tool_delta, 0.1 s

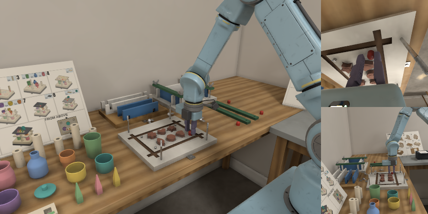R 116 411 748, 1 100 0, 59 0 -81, 22. Camera 1251, 0 39 92, 100 1 0

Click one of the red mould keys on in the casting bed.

R515503486500500506499
